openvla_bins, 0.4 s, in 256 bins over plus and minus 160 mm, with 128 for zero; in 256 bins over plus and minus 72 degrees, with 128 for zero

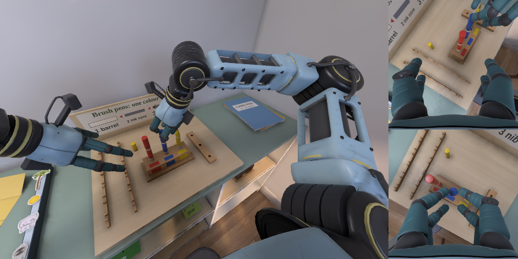R -90 3 416, -37 54 75, 49 -58 65, 15, tips 19 -15 132, 19 17 131, -19 16 131, -19 -17 132. L -222 52 332, 27 28 92, 88 32 -36, 112, tips 18 65 131, 19 -65 131, -19 -65 131, -19 65 131. Base. Camera 470, 0 -75 -67

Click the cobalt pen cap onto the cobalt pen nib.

128 128 128 128 128 128 2 128 134 128 128 123 128 128 123 128 128 134 128 128 128 128 128 128 128 255 128 128 128 128 128 128 128 128 128 128 128 128 128 128 128
